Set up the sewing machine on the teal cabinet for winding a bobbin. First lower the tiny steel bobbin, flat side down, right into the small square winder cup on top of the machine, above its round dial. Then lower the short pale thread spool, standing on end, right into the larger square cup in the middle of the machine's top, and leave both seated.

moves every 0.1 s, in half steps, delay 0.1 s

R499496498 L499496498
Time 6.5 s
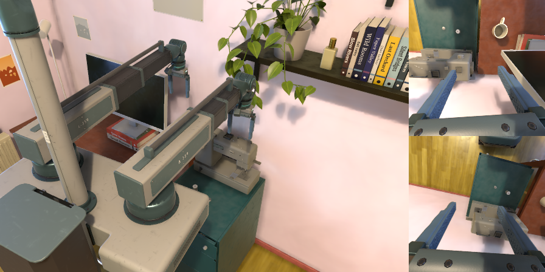C538 R544706522500600500410500544080e531643500 L478706604500600500410500544080e465643581

R499500498 L499500498
R499508498e500512500 L499508498e501512502
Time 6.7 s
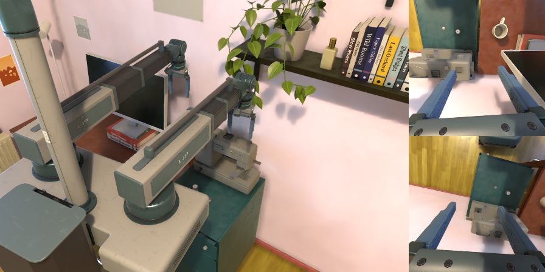C538 R544706522500600500410500544080e531643500 L478706604500600500410500544080e466643582

R499518498e500522500 L499518498e500522500
R499530498e500534500 L499530498e500534500
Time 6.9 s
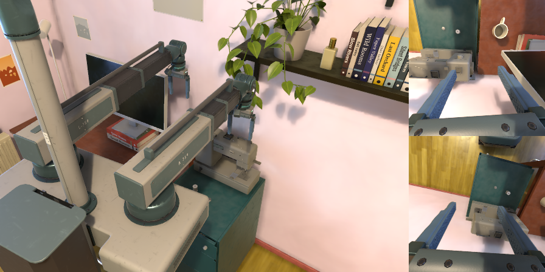C538 R544708522500600500410500544080e531645500 L478708604500600500410500544080e466645582

R499540498e500540500 L499540498e500540500
R499550498e500544500 L499550498e500544500
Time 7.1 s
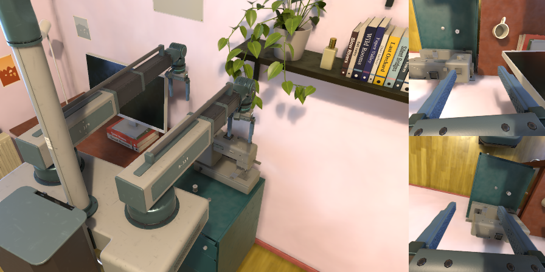C538 R544713522500600500410500544080e531650500 L478713604500600500410500544080e466650582

R499554498e500544500 L499554498e500544500
R499554498e500544500 L499554498e500544500
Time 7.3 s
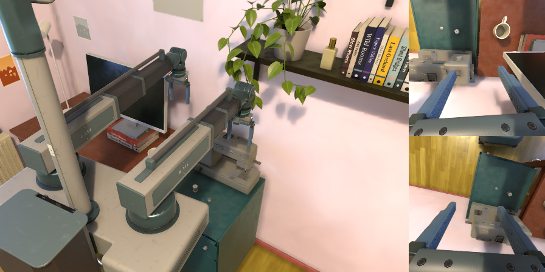C538 R544718522500600500410500544080e531655500 L478718604500600500410500544080e466655582

R498552496e500544500 L499552498e500544500
R498554496e500544500 L499554498e500544500
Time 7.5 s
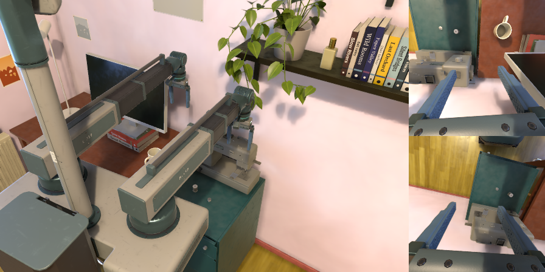C538 R544723522500600500410500544080e531660500 L478723604500600500410500544080e466660582

R499554498e500544500 L499554498e500544500
R499552498e501544502 L499552498e500544500
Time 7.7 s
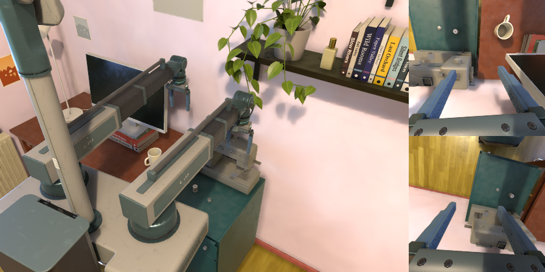C538 R544728522500600500410500544080e531665500 L478728604500600500410500544080e466665582

R499556498e501544502 L499556498e500544500
R499554498e501544502 L498554496e500544500
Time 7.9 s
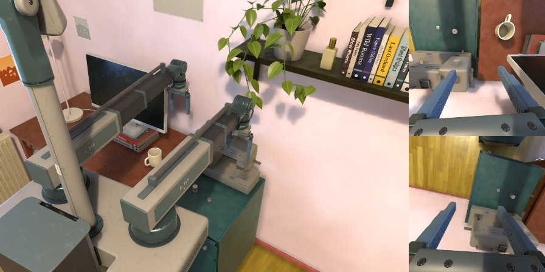C538 R544733522500600500410500544080e531670500 L478733604500600500410500544080e466670582

R499556498e501544502 L498554496e500544500
R499552498e501544502 L499552498e500544500
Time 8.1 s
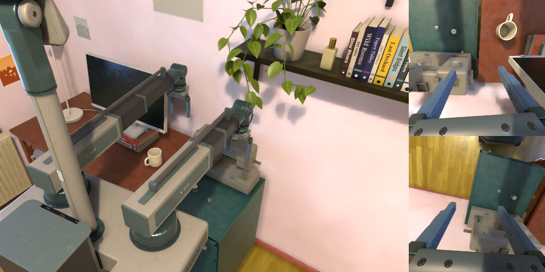C538 R544738522500600500410500544080e531675500 L478738604500600500410500544080e466675581

R499554498e501544502 L499554498e501544502
R497552499e501544502 L499552498e501544502
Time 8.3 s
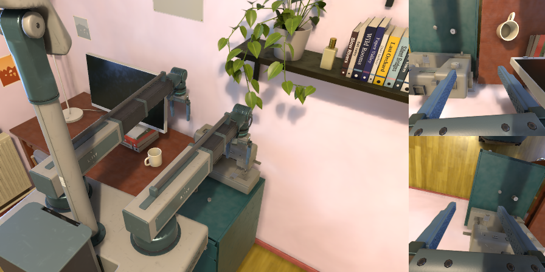C538 R544743522500600500410500544080e531680500 L478743604500600500410500544080e466680581

R497554499e500544500 L497552499e501544502
R499552498e500544500 L497552499e501544502
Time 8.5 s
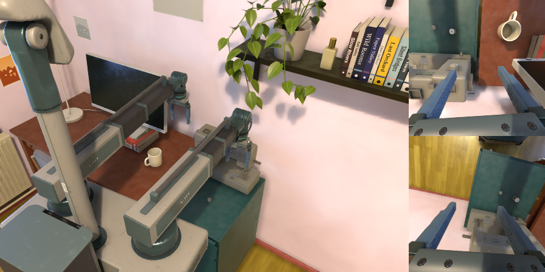C538 R544748522500600500410500544080e531685500 L478748604500600500410500544080e466685581

R499546498e501544502 L499546498e501544502
R499536498e500540500 L499536498e501540502
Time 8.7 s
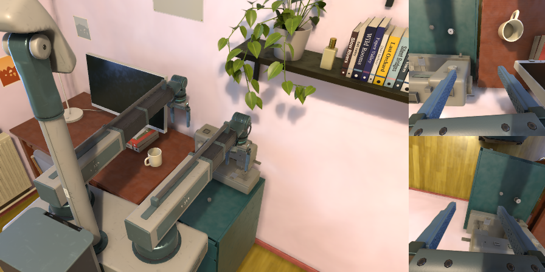C538 R544753522500600500410500544080e531690500 L478753604500600500410500544080e465690581

R499522498e500526500 L499522498e501526502
hold
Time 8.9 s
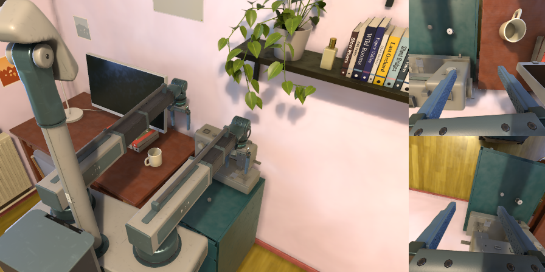C538 R544756522500600500410500544080e531693500 L478756604500600500410500544080e465693582

L499496498
hold
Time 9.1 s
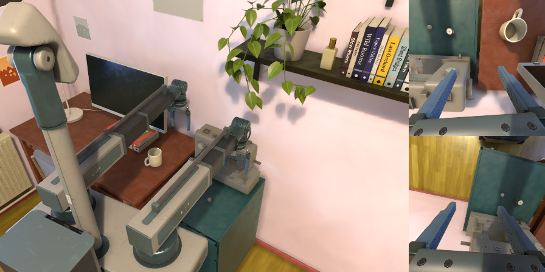C538 R544756522500600500410500544080e531693500 L478756604500600500410500544080e465693581

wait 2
R507498492 L510496484500502500464
R517496485 L524496466
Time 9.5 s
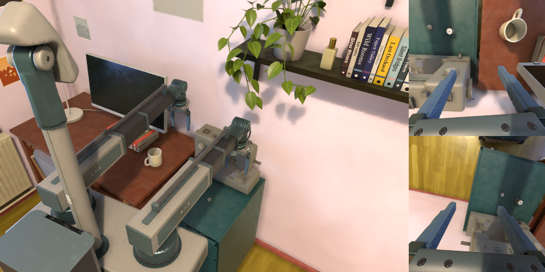C538 R544756522500600500410500544080e532693500 L478756604500600500410500545080e466693581

R526496476 L538496446500504500500
R533496471 L548496433500506500500
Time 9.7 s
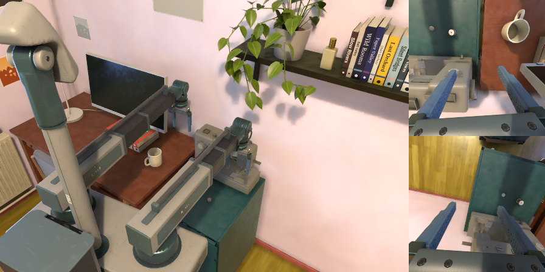C538 R546756520500600500410500544080e534693498 L481756599500600500411500545080e470693576

R541498465 L558496421500506500500
R544498463 L565498413500506500500
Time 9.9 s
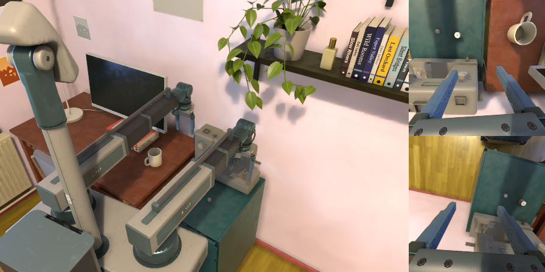C538 R550756517500600500410500544080e538693495 L487756592500600500412500548060e475693568

R548498461 L568496410500506500500
R548496461 L566496411500506500500
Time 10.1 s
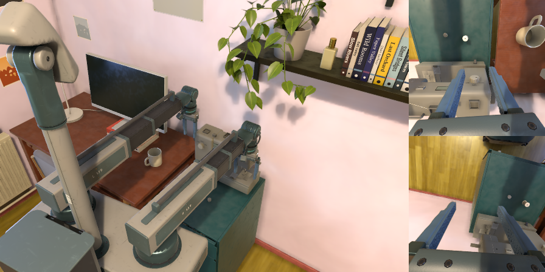C538 R556756513500600500410500544080e542693492 L494756582500600500413500550044e481693559

R545496460 L566496411499508498500
R544496461 L565496413499508498500
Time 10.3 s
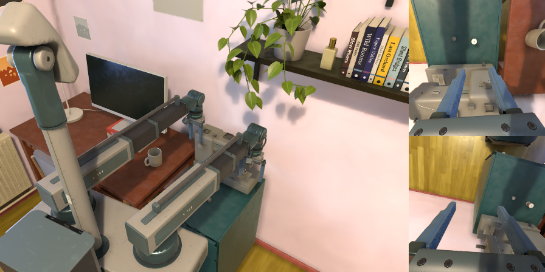C538 R561756509500600500410500544080e546693489 L502756573500600500414500552044e487693551

R543496464 L559496420500506500500
R538496468 L552496428500504500500
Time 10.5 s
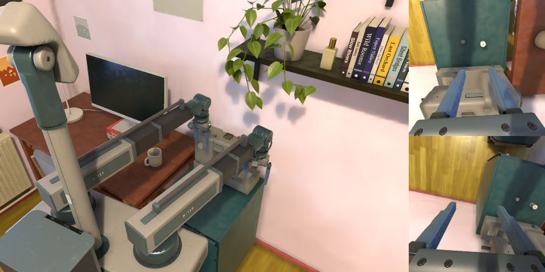C538 R566756505500600500410500544080e550693485 L509756563500600500416500554044e492693543

R528496475 L541496443499504498500
R518496482 L529496459499504498500
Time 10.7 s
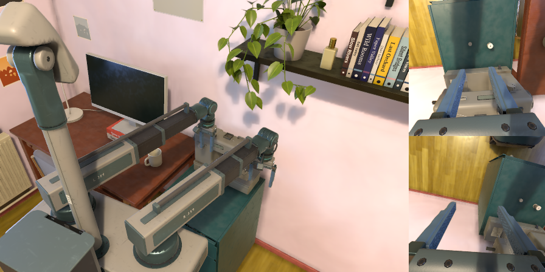C538 R570756502500600500410500544080e553693483 L514756556500600500417500555044e496693537

R509496491 L515496480
hold
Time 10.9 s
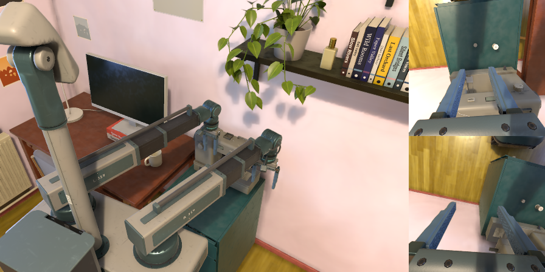C538 R572756500500600500410500544080e554693482 L517756552500600500418500557044e498693535

L497496499
hold
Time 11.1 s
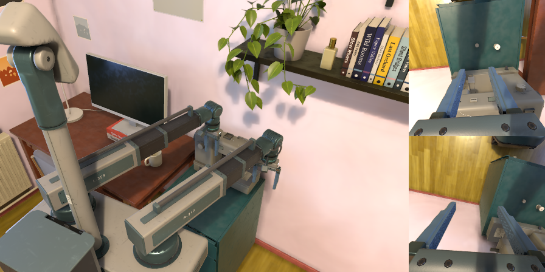C538 R572756500500600500410500544080e555693482 L517756552500600500418500557044e498693535

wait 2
R497498499 L497498499
R497504499e500508500 L497504499e500508500
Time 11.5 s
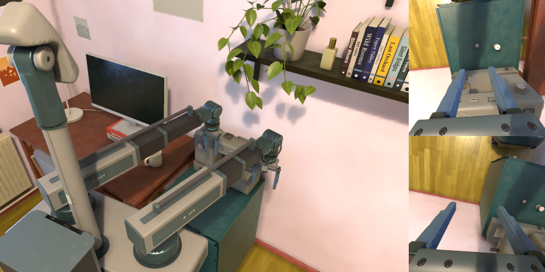C538 R572756500500600500410500544080e554693482 L517756552500600500418500557044e498693535

R497512499e500516500 L497512499e500516500
R497522499e500526500 L499522498e500526500
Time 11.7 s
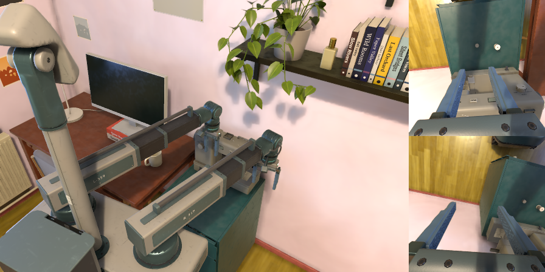C538 R572758500500600500410500544080e554695483 L517758552500600500417500557044e498695535

R499530498e500534500 L499530498e500534500
R499538498e500540500 L499538498e500540500
